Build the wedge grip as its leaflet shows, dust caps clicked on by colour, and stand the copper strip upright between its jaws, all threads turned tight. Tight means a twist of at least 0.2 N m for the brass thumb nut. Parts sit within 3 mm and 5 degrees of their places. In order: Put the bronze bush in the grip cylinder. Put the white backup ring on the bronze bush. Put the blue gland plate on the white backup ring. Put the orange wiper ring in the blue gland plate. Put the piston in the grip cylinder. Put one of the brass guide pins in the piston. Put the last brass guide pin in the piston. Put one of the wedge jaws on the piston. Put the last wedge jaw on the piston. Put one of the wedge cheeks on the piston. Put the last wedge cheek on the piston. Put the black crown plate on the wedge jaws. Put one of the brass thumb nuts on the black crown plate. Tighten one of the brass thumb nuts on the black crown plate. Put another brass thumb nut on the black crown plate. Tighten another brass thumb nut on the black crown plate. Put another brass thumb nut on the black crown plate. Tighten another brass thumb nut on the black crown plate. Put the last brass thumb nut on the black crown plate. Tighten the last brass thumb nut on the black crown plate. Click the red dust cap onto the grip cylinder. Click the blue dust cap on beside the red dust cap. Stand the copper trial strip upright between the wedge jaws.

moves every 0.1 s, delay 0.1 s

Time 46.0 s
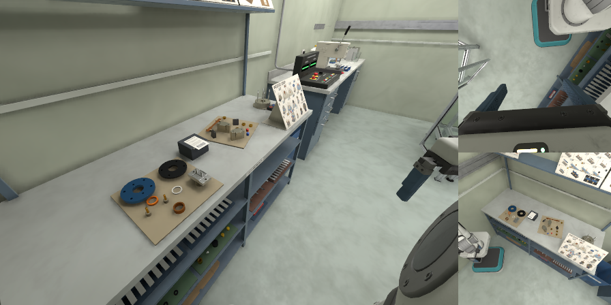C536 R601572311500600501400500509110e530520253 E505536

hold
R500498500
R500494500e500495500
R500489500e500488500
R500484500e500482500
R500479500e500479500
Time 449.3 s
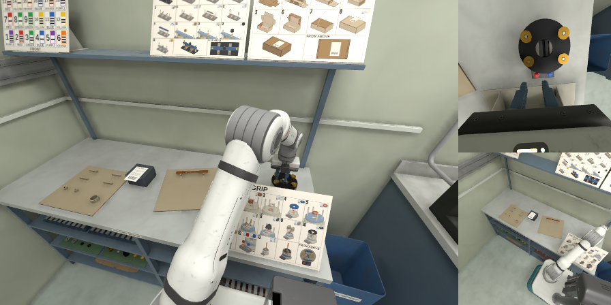C536 R557646403502600508598499478028e511545329 E423536

R498499501
hold
hold
R500500500
B506500500
B517500500
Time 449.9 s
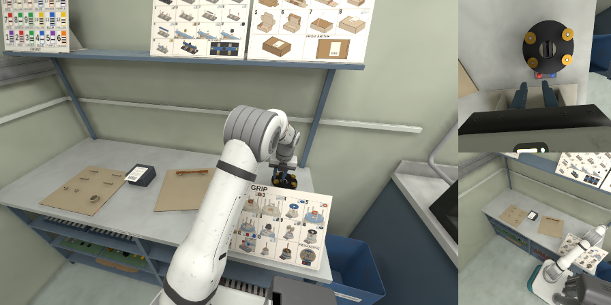C536 R556646404502600508598500478028e510545330 E423536

B528500500
B537500499
B545500499
B550500499
B553500499
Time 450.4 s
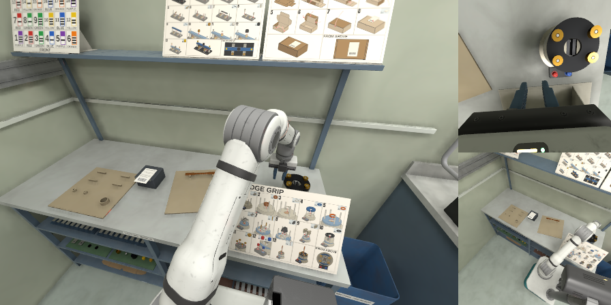C536 R556646404502600508598500478028e512545330 E423536

B553500498
B549500498
B543500498
B534500498
B523500498
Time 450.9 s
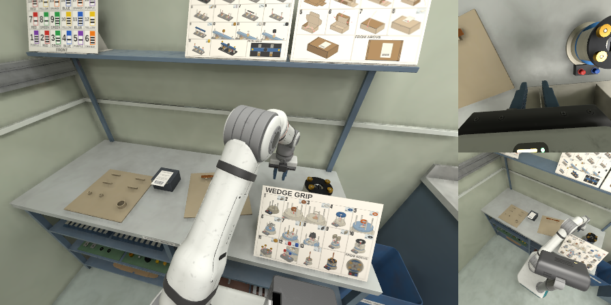C536 R556646403502600508598500478028e511545330 E423536

B511500498
hold
hold
hold
hold
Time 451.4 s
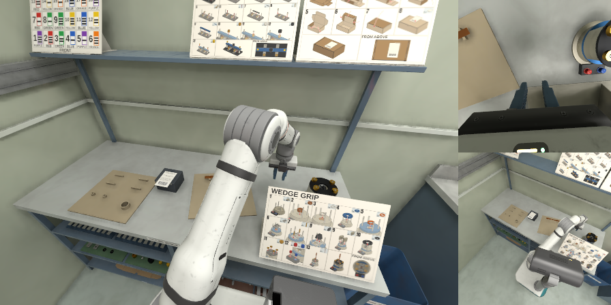C536 R556646404502600508598500478028e510545330 E423536

hold
hold
hold
hold
R493502505501495501504 B500500500
R484504512503488502500
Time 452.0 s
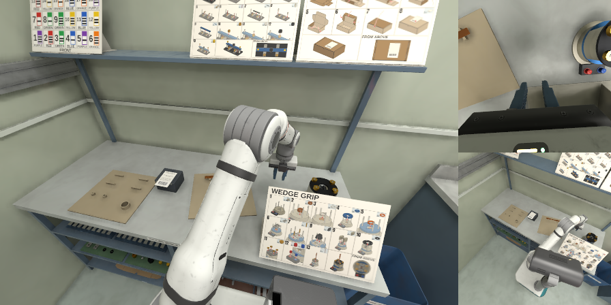C536 R556646404502600508598500478028e510545330 E423536

R470508522505478504500
R459512531506469506500
R451514537508462507500
R446515540509459508500
R444515540509458508500
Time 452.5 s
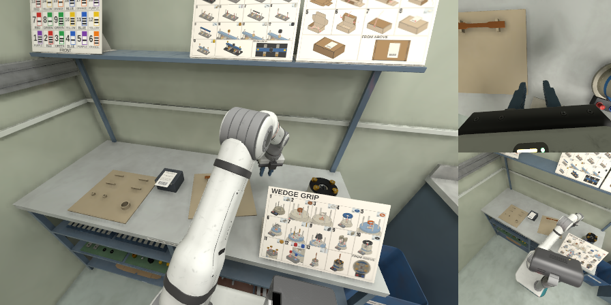C536 R540651416489598515597508522032e507548336 E423536

R444515540509458508500
R445515539509458509500
R445515538509458509500
R447515536510458509500
R450515534510459508500
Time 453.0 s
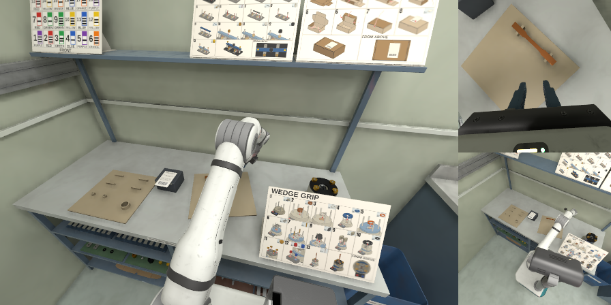C536 R508659438462592510546509588032e501568355 E423536

R459517527509462508500
R468520521507467507500
R476530516504480504500
R482537513
R489533507
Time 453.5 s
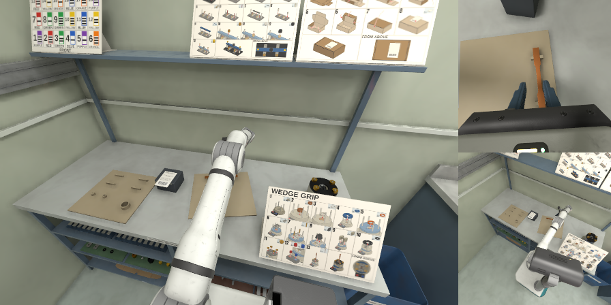C536 R491669450451587497494500600032e497589366 E423536

R496523503
R500512501
hold
hold
hold
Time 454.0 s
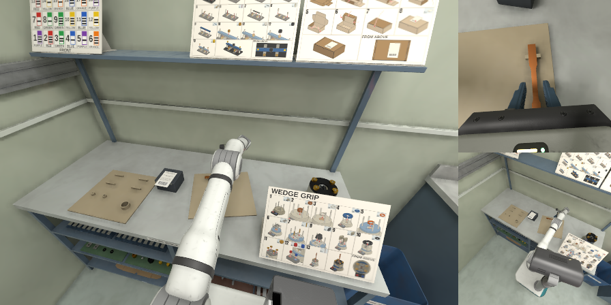C536 R488680452450587497494500600032e496597369 E423536

R500504499
R500510499
R500517499500499501500
R500520499
R500518499500500500500
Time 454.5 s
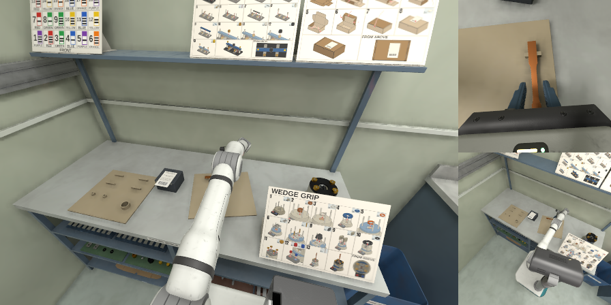C536 R488685452450586497493500600032e497599370 E423536

R500512500
R500507500
hold
hold
hold
R500499500500500500468
